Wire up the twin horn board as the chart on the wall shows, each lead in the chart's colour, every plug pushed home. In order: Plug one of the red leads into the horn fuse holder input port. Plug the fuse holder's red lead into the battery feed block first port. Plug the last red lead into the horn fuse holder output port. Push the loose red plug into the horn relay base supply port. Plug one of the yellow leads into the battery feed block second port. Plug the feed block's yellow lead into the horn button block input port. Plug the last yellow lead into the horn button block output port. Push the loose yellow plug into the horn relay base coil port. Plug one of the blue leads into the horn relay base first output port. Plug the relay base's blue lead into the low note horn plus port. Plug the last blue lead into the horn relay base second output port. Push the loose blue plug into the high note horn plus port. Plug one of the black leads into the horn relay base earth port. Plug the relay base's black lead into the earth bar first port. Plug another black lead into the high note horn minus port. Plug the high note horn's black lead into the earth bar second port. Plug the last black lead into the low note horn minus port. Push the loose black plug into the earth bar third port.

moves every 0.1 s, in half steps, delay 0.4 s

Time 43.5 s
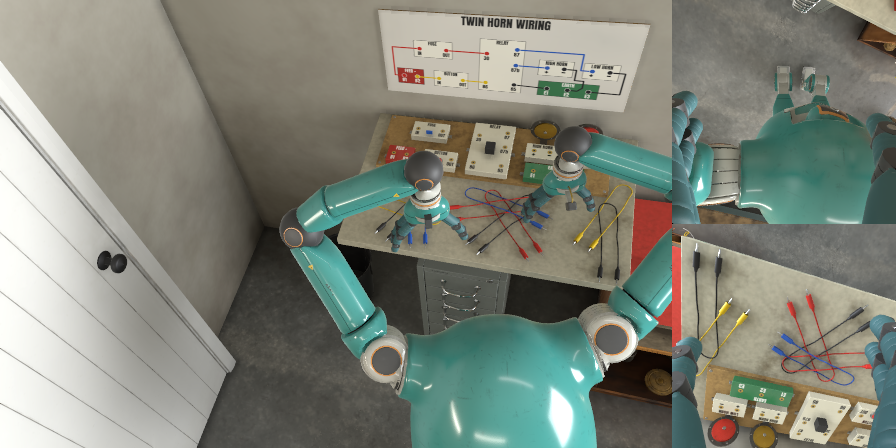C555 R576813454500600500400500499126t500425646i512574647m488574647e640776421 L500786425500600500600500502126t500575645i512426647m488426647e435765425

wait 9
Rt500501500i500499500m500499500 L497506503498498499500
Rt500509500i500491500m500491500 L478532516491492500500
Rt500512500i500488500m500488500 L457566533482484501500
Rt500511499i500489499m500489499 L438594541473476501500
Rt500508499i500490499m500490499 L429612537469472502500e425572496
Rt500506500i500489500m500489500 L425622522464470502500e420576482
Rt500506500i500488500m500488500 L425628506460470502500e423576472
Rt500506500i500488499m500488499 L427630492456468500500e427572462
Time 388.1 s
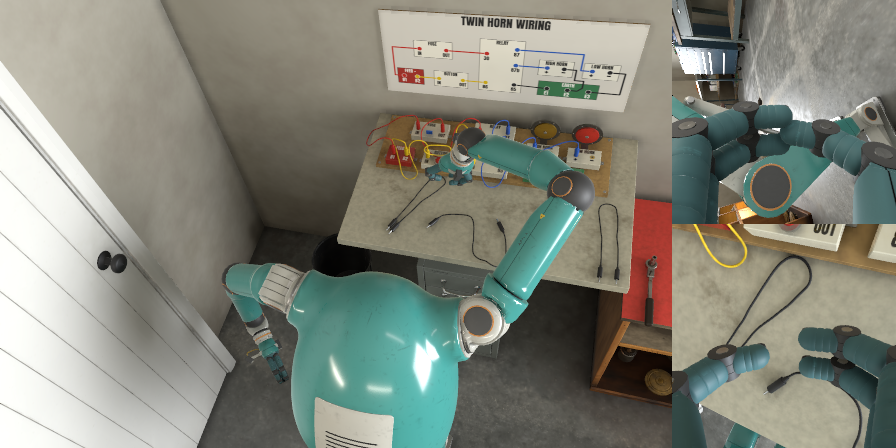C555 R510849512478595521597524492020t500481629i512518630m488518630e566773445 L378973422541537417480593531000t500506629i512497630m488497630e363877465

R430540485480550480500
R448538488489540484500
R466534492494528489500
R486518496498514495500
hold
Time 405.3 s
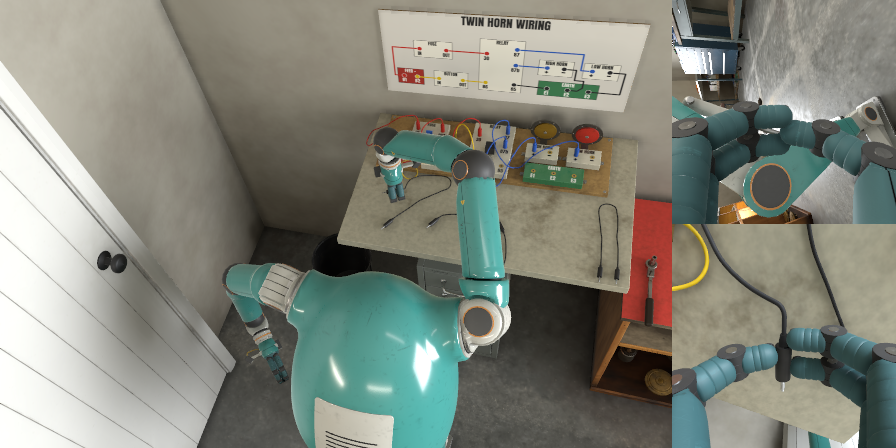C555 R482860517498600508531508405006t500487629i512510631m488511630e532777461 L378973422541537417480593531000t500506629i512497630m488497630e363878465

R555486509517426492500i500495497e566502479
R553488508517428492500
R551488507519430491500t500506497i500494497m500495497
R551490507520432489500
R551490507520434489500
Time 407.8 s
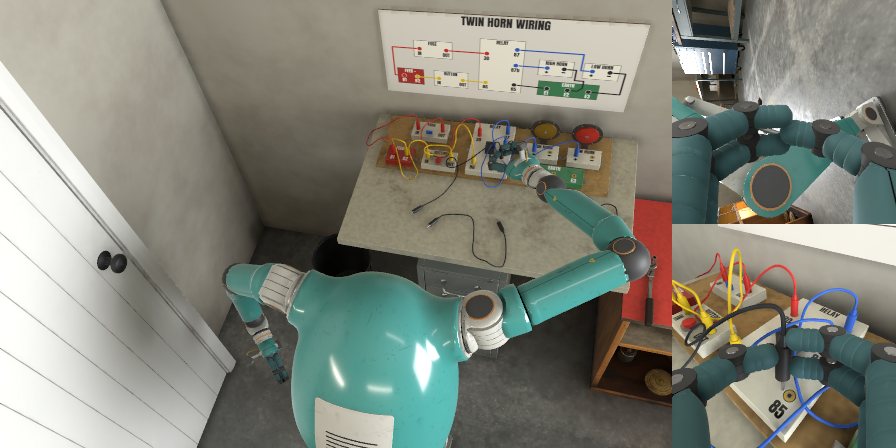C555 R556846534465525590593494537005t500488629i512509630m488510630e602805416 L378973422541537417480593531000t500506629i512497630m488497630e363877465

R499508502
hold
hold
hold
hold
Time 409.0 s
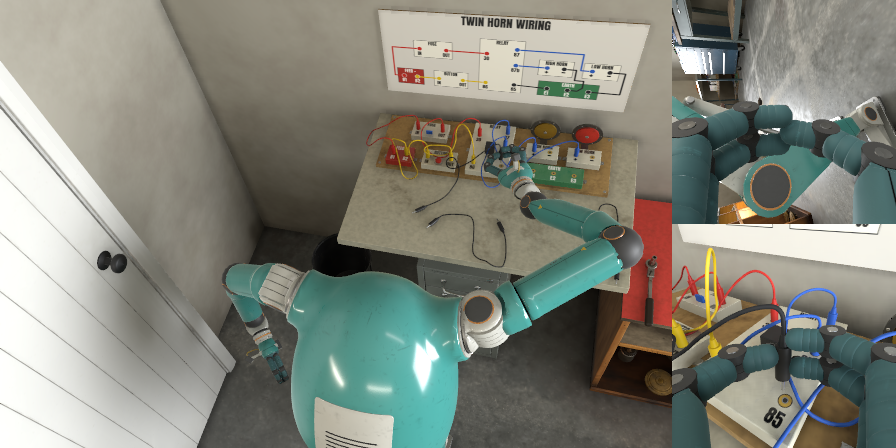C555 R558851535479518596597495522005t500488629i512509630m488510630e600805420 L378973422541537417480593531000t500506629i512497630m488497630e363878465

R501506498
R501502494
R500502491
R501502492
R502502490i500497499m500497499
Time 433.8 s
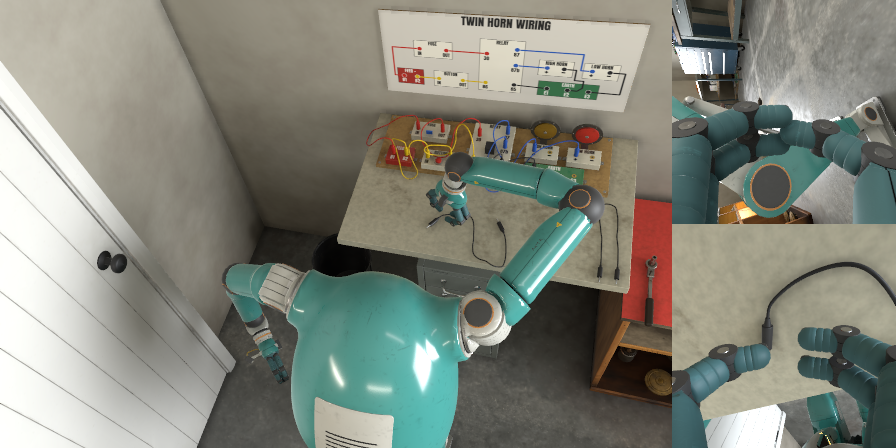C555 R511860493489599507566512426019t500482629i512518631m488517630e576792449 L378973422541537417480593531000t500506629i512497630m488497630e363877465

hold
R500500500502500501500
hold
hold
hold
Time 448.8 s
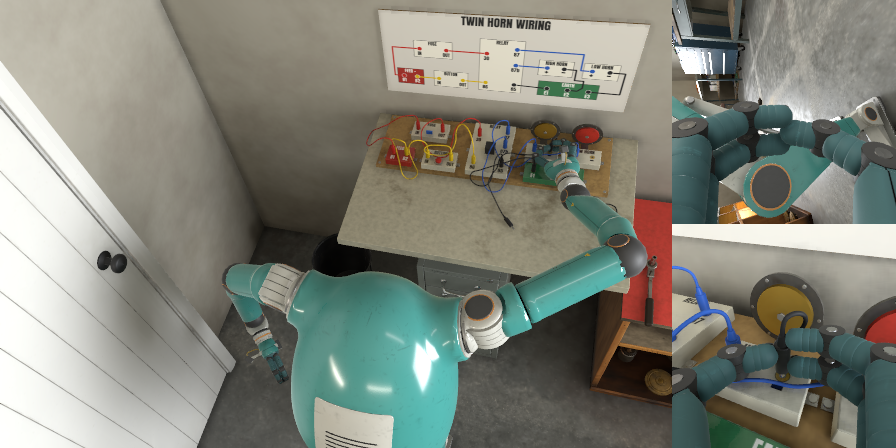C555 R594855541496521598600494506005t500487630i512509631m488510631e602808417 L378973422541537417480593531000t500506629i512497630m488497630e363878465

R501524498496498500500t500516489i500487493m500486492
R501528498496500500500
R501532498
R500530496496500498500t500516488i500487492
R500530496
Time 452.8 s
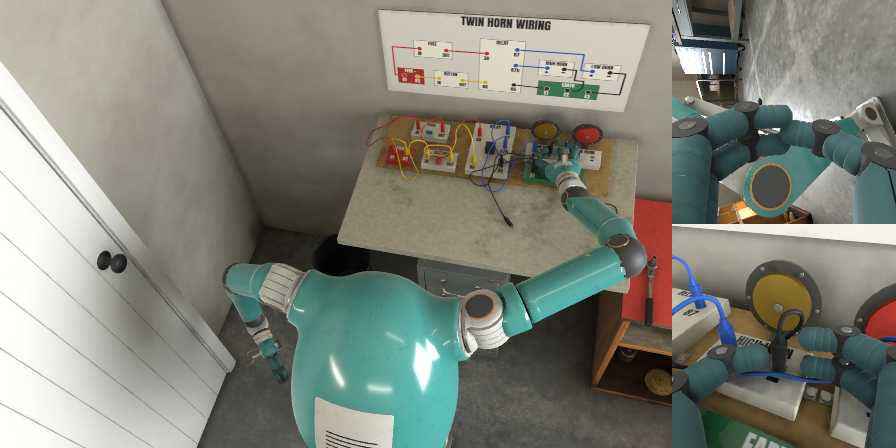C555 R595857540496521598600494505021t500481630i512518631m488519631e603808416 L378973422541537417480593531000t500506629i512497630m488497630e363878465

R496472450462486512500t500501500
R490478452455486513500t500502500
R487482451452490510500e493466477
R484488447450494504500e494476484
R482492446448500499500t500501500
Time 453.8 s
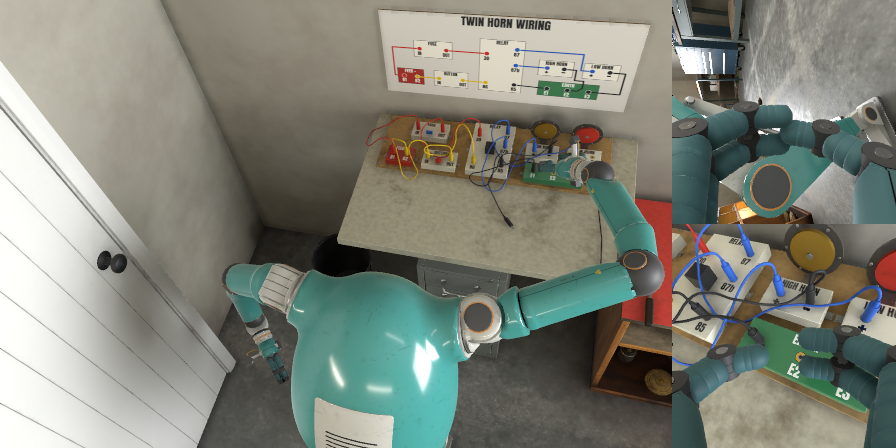C555 R589845515481570569598513514020t500481630i512518631m488518630e602793400 L378973421541537417480593531000t500506629i512497630m488497630e363878465

R446518454453514484500
R435526454454508484500
R420536454454498486500
R415546460462480492500
R418554468472458499500
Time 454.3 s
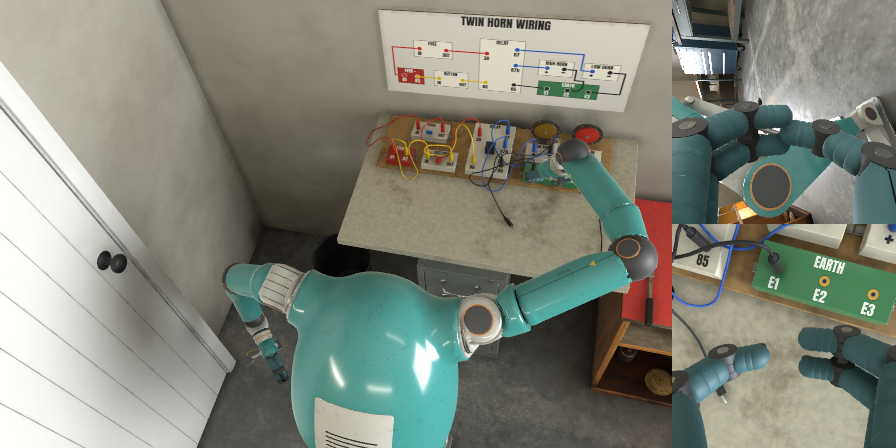C555 R579847501496594534600505499019t500481630i512518631m488518630e598787410 L378973422541537417480593531000t500506629i512497630m488497630e363878465

R437552479483450504500
R461544489491456505500
R480528496496472505500e496504514
R491512500
R497502501502498501500
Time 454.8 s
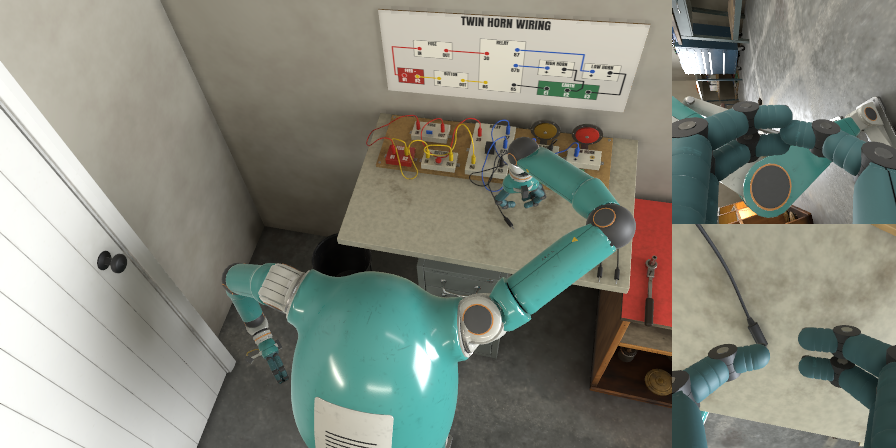C555 R559859490503600502598497517019t500481630i512518631m488518630e591785425 L378973422541537417480593531000t500506629i512497630m488497630e363878465

hold
hold
hold
hold
hold
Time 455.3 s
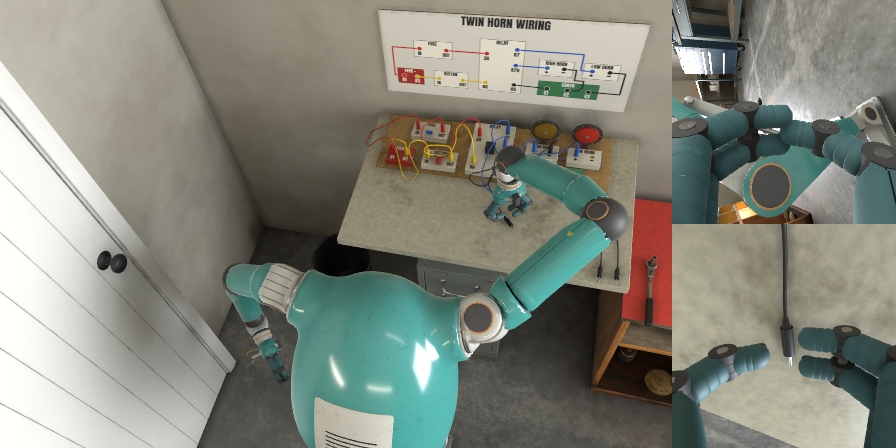C555 R555864489501600500594500534019t500481630i512518631m488518630e591786426 L378973422541537417480593531000t500506629i512497630m488497630e364878465

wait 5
R502520501499494502500
R504538502499488502500
R504540502
R502530501
R500518500
R500512500
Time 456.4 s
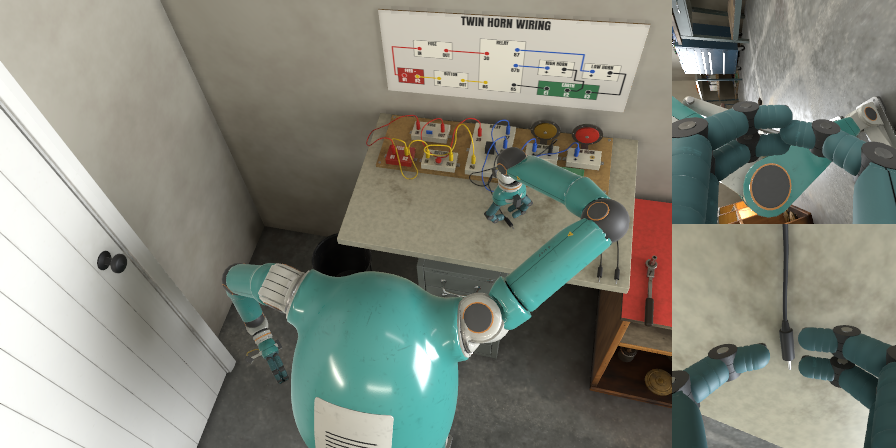C555 R555868489500600500593500538019t500481630i512518631m488518630e591787427 L378973422541537417480593531000t500506629i512497630m488497630e364878465

R500508500
hold
R500506500500500500500m500500501
hold
Ri500500501
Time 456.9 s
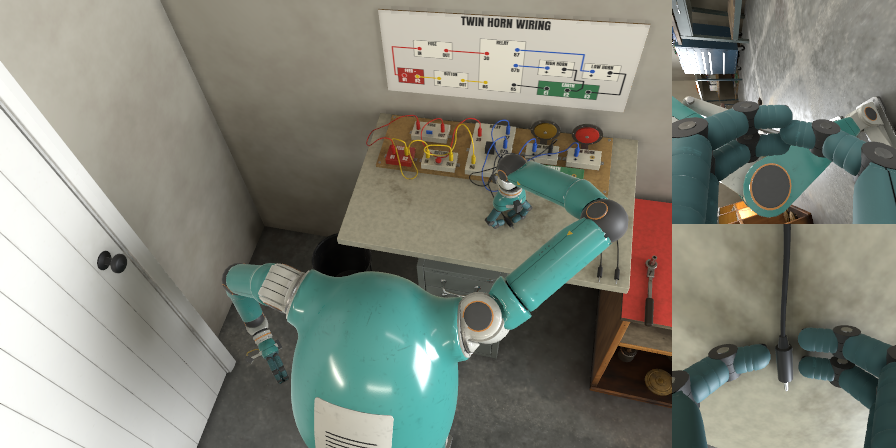C555 R556872490500600500592500539019t500482629i512518630m488518630e592789428 L378973422541537417480593531000t500506629i512497630m488497630e364878465

Rt500504501i500496501m500496501
R500508500
Rt500504500i500495500m500495500
Rt500503500i500495500m500495500
Rm500495500
Rt500503501i500496501
Rt500498501i500496501m500501501
Rt500499500i500501500m500499500
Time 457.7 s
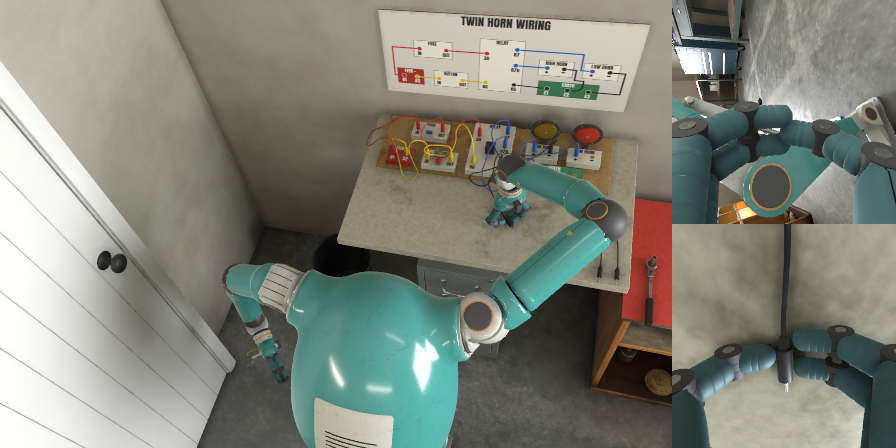C555 R555872490500600501592500539010t500486629i512513630m488513630e592789428 L378973421541537417480593531000t500506629i512497630m488497630e364878465

R501508498t500502499i500498499m500497499
Rt500504499i500498499
hold
hold
hold
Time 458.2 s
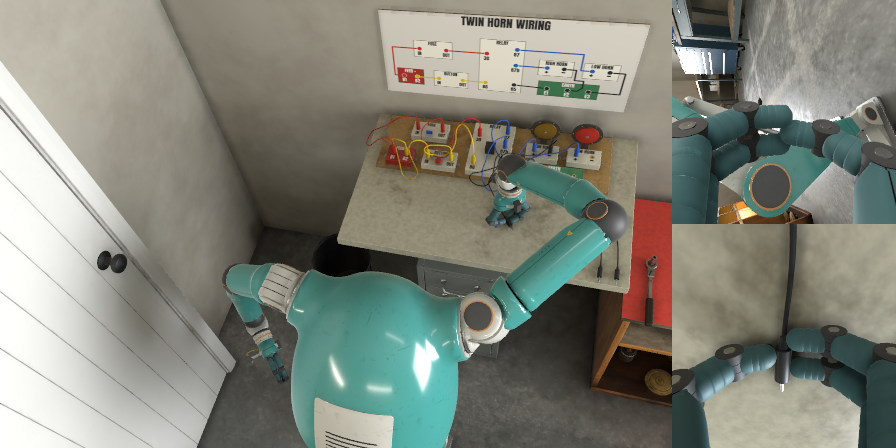C555 R556872490500600501592500539007t500486629i512510630m488511630e592789428 L378973422541537417480593531000t500506629i512497630m488497630e364878465

hold
R501502498
R501494498
R501484498
R500472500
R500474500
R499486502
hold
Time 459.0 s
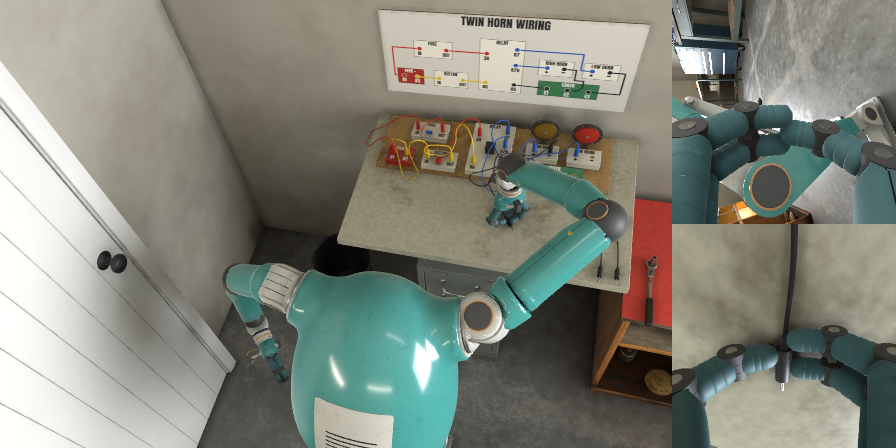C555 R556871490500600500592500539006t500487629i512510630m488511630e592789428 L378973422541537417480593531000t500506629i512497630m488497630e364878465

R500500500
hold
hold
R500462500t500504498i500496499m500496498e495482491
R500426500501500503500t500506497i500495498m500494498e496474479
R503410499511500516500e512482453
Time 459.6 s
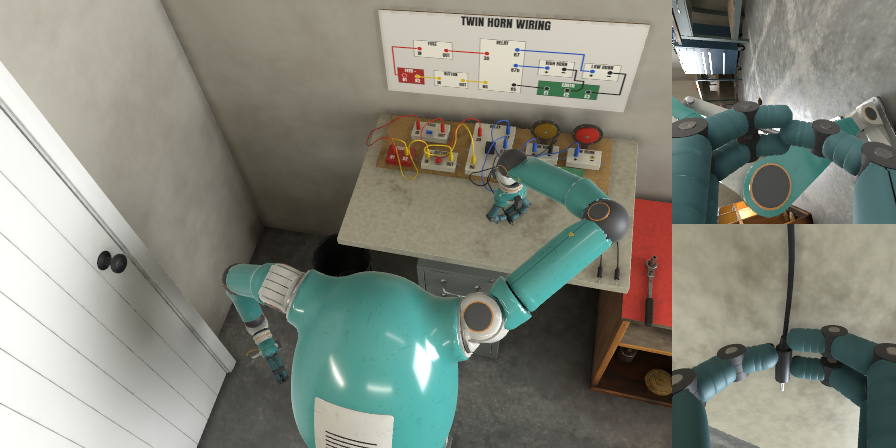C555 R556867490500600500592500539006t500487629i512510630m488511630e592788427 L378973422541537417480593531000t500506629i512497630m488497630e364878465

R506418496518500528500
R508422497523502536500t500506497i500495498m500494497
R508424497526504540500
R507420499528504541500
R509416500528504541500
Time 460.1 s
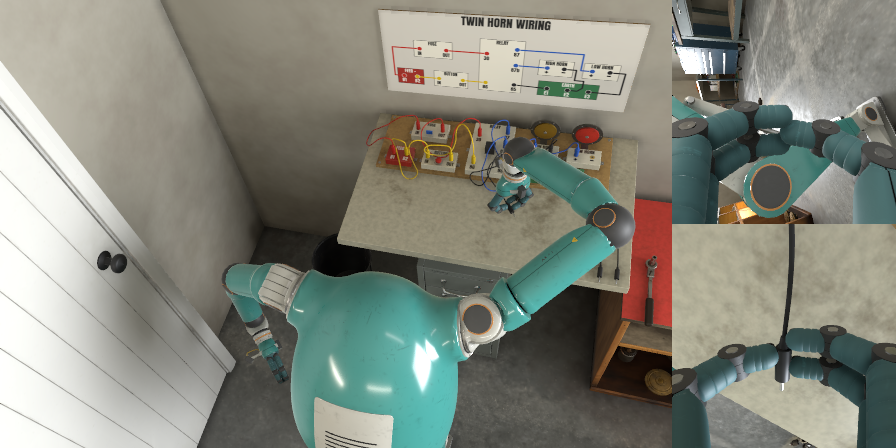C555 R556850489489599507592507539005t500487629i512510630m488510631e594785418 L378973422541537417480593531000t500506629i512497630m488497630e363877465

R511412500529506539500
R514406502528506536500
R517398505529508534500
R521392511532512532500
R532394521533516519500
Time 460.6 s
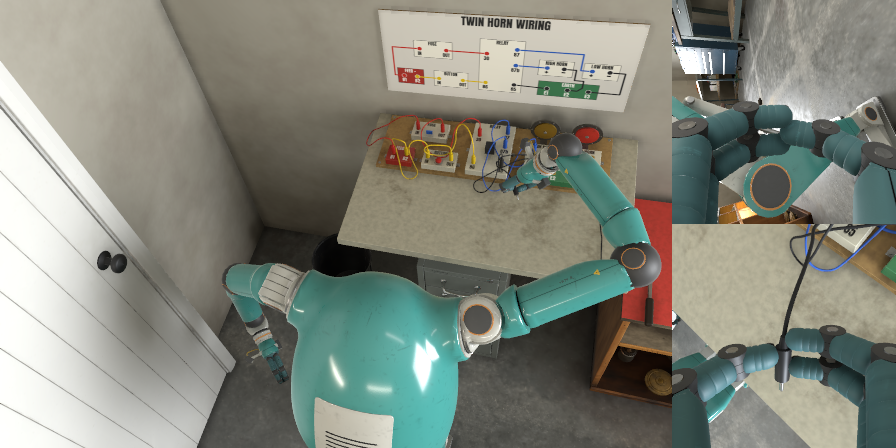C555 R557827489456584532586530540005t500487629i512509631m488510631e601791399 L378973422541537417480593531000t500506629i512497630m488497630e363878465

R543412532533518504500
R553462548532518486500
R564516559530520472500
R563560560529520469500
R555584555527516473500
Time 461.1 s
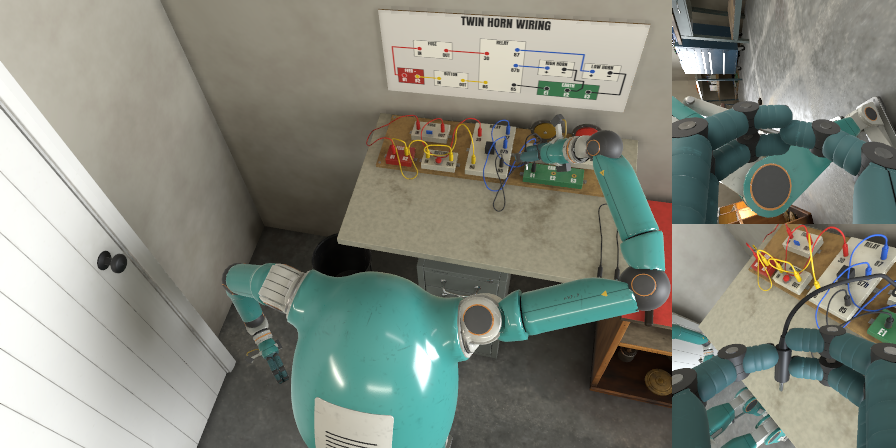C555 R565800494446560559584536541005t500487629i512509631m488510631e602794391 L378973422541537417480593531000t500506629i512497630m488497630e363878465

R549598548529516480500
R545606546530516482500
R542608545532516488500
R537604540533516495500
R526588531529514499500e502504525 Le500498500
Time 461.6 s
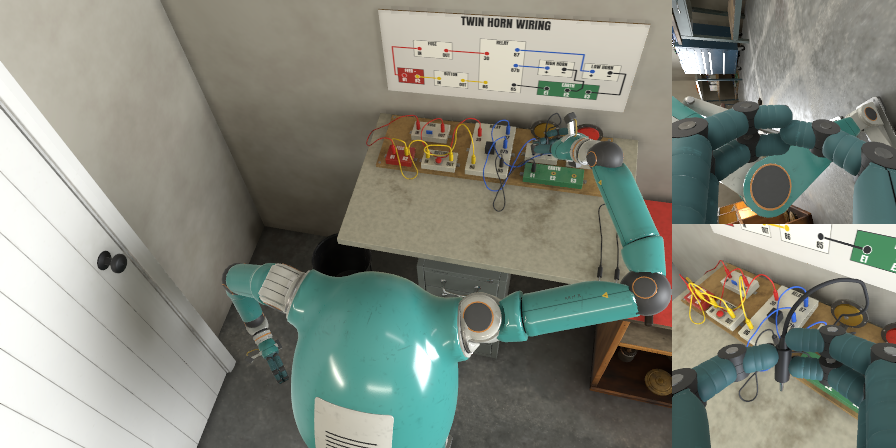C555 R581814510470551581595505531005t500487629i512509631m488510631e603797389 L378973422541537417480593531000t500506629i512497630m488497630e363878465

R516568522525510502500e497496531
R515554520523510503500
R518560519518512504500
R514558517514508502500
R508544512508504501500
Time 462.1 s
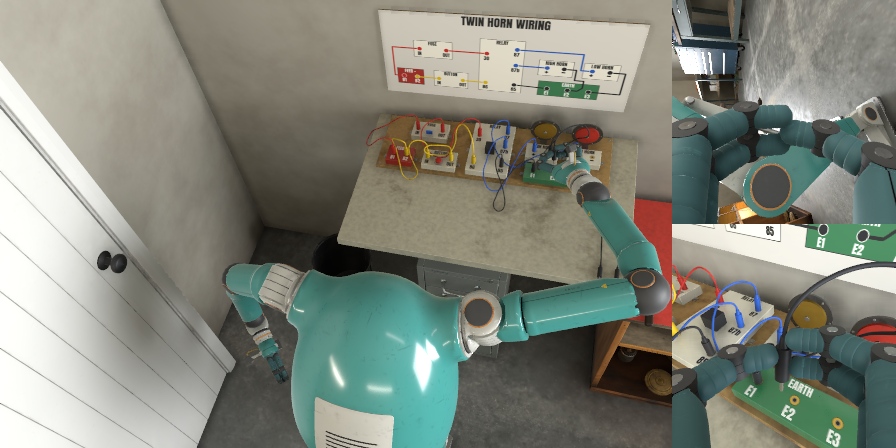C555 R589838520484528595598494519005t500487629i512509631m488510631e604800393 L378973422541537417480593531000t500506629i512497630m488497630e363877465

hold
R499502502
hold
R500500500
hold
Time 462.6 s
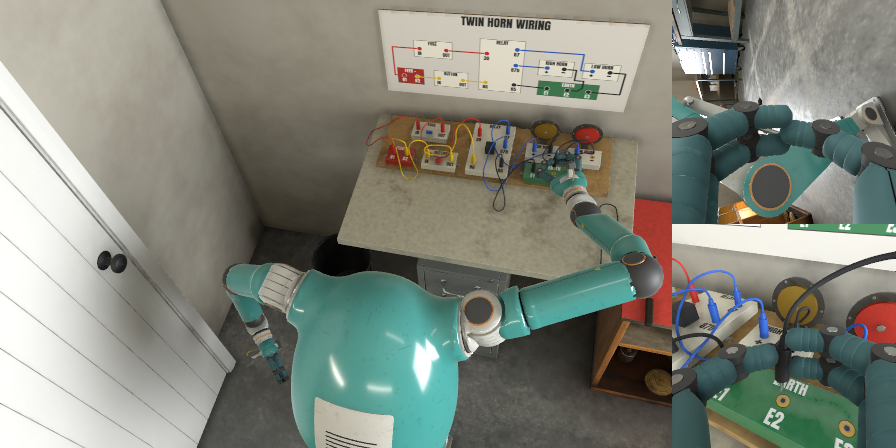C555 R592850524489518598599494512005t500487629i512509631m488510631e604802402 L378973422541537417480593531000t500506629i512497630m488497630e364878465

hold
R500500500
R501506498
R502514495i500496498m500495498
R502518496t500505498
R501516503
R500512504503500499500
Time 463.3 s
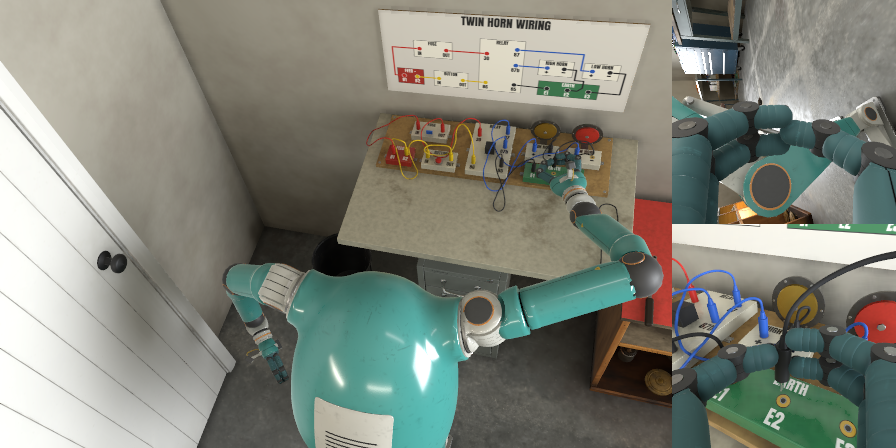C555 R592850524489518598599494512005t500487629i512509631m488510631e604802402 L378973422541537417480593531000t500506629i512497630m488497630e364878465

R500510504
R500508500500500500500m500496498
R500504496
R501504494
R501504494t500505497
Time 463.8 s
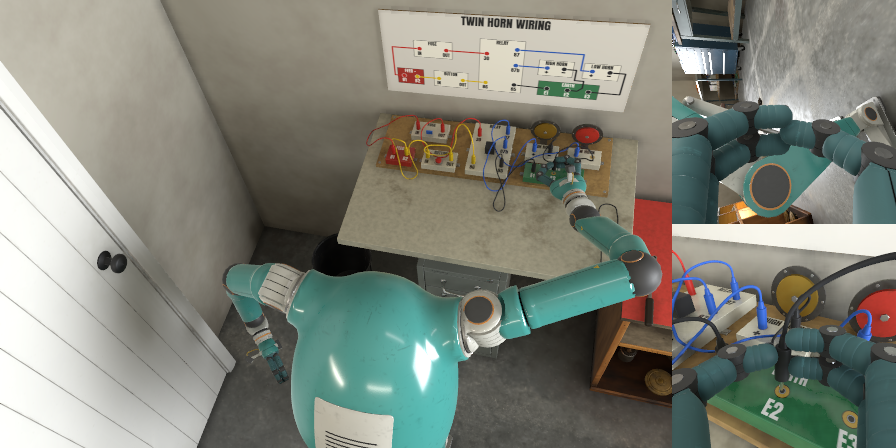C555 R593854524489517598599494512005t500487630i512509631m488510631e604803404 L378973422541537417480593531000t500506629i512497630m488497630e364878465

R501502492
R500502489i500497499
R501502492
hold
R500502500
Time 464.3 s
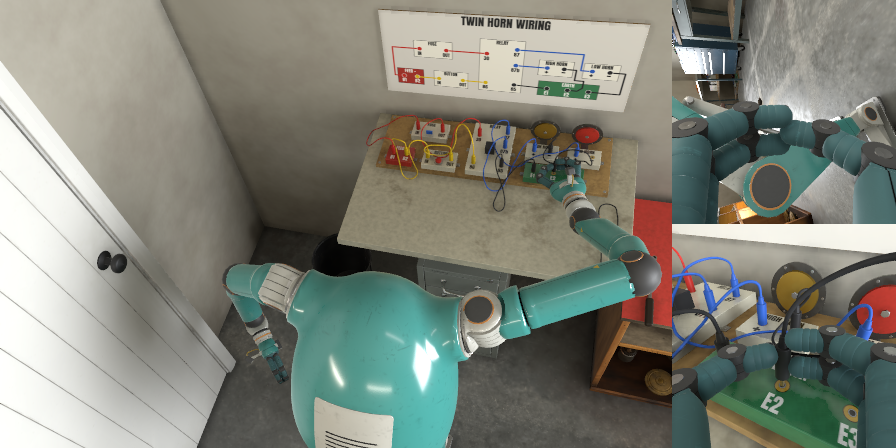C555 R593854523489517598599494512005t500487630i512509630m488510631e604803403 L378973422541537417480593531000t500506629i512497630m488497630e364878465

hold
hold
hold
hold
R500508500t500507496i500495498m500494497
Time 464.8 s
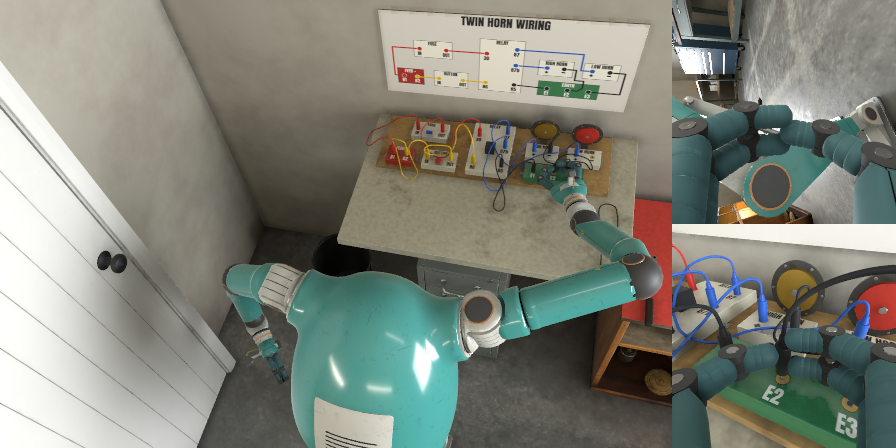C555 R593855521489517598599494512005t500487630i512509630m488510631e604803402 L378973422541537417480593531000t500506629i512497630m488497630e364878465

R500516500
R500520500t500508495i500494497m500493496
R500522500498500499500
R501524498t500509495m500492496
R501530498496500500500i500493497
R501534498494500499500t500510494i500493496
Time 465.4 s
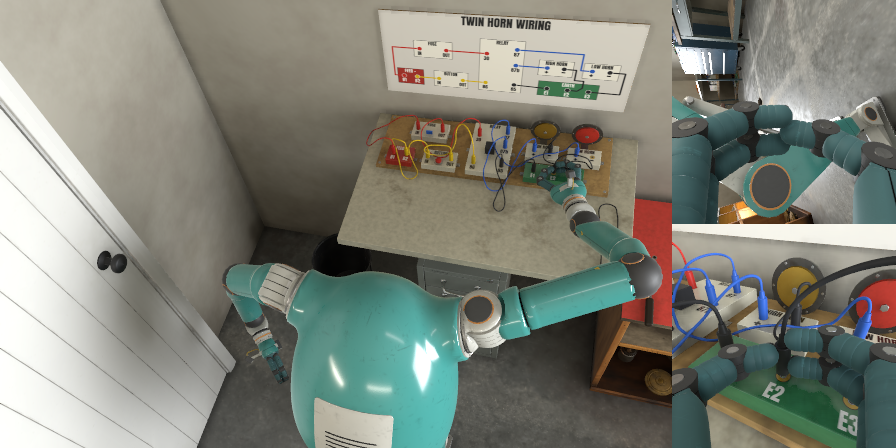C555 R593856522489516598599494512005t500488630i512509630m488510631e604804403 L378973422541537417480593531000t500506629i512497630m488497630e364878465

R501534498494500499500i500492496m500491495
hold
Rt500511493i500491495m500490494
R502518496496498500500
R502506496497498501500
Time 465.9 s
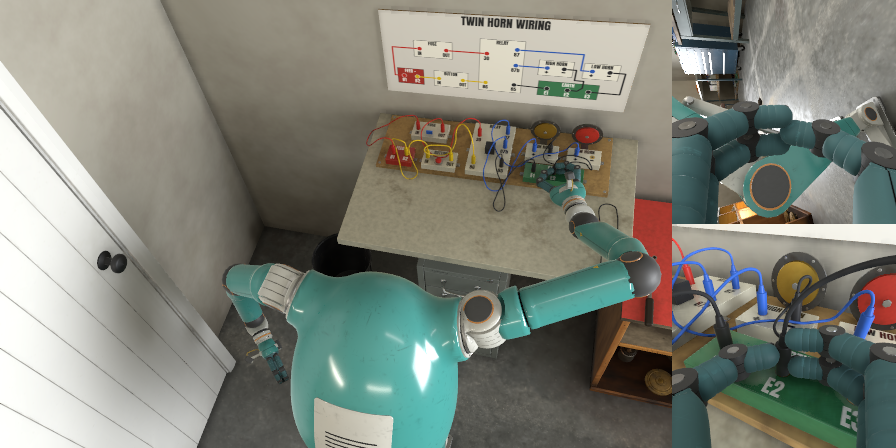C555 R593857522490517598599493512004t500488630i512509631m488510631e604804404 L378973421541537417480593531000t500506629i512497630m488497630e364878465

R501504498t500512492i500490494m500489493
hold
Rt500513491i500489494m500488493
hold
Rt500514490m500487492
Rt500515490i500488493
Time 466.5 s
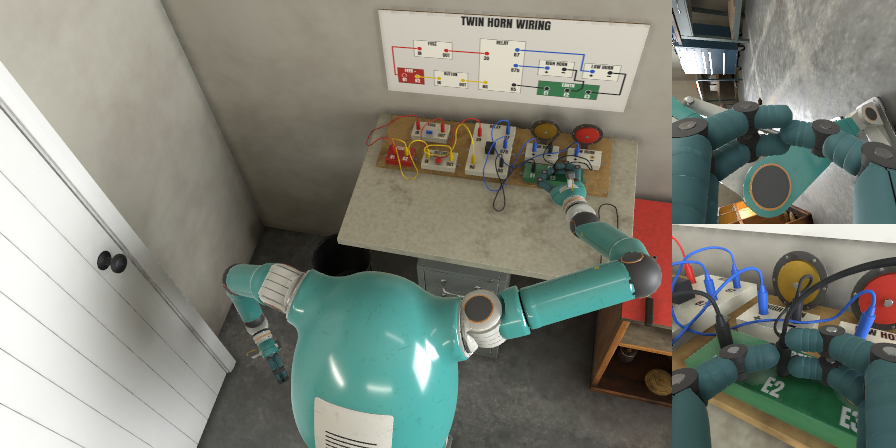C555 R593857522489517598599494513004t500488630i512509630m488510631e604804403 L378973422541537417480593531000t500506629i512497630m488497630e364878465

hold
Rt500516489i500487493m500486492
R501504498
hold
Ri500487492m500485491
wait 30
Rt500512491i500491494m500489493
Rt500502497i500501498m500499497
Rt500495499i500508500m500506499
Rt500493499i500509500m500508499
R501502498t500493500i500509501
Rt500497501i500505501
Ri500501500
Ri500499500
hold
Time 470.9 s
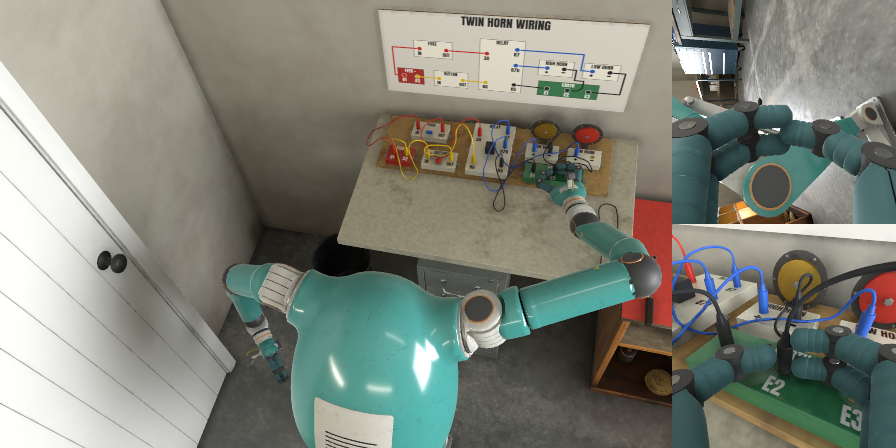C555 R593858521489518598599494513015t500483629i512516630m488516630e605804403 L378973422541537417480593531000t500506629i512497630m488497630e364878465

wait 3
R502494496
R501484492
R501474483
R501466474
R504462462490502502500
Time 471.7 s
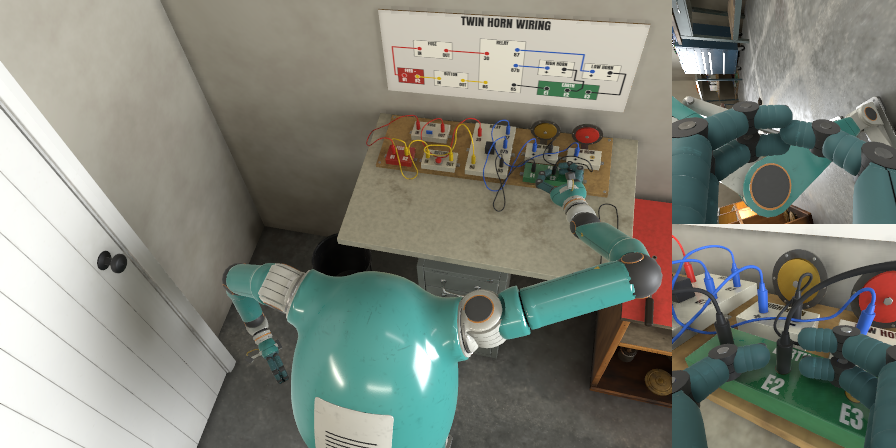C555 R593857521489518598599494513019t500481630i512517630m488518630e605804402 L378973422541537417480593531000t500506629i512497630m488497630e364878465

R505466454481502505500
R504476460477500503500
R499488473481496503500
R493492482483494504500
R500494480481498503500
